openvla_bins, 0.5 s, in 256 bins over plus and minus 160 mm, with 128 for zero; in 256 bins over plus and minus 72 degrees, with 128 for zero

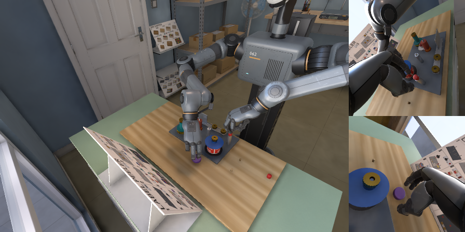R 89 143 744, 6 76 64, -2 64 -76, 54, tips 17 11 123, 27 82 124, 6 82 124, -13 40 66. L 260 55 744, 4 77 64, 100 -1 -5, 25, tips 17 -26 123, 25 -67 125, 6 -67 125, -13 -40 64. Base. Camera 662, -6 -77 -64

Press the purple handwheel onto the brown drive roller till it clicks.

132 137 124 128 123 124 144 128 128 128 128 128 128 128 128 128 128 128 128 178 196 91 128 129 127 73 128 128 128 128 128 128 128 128 128 128 128 129 128 128 128
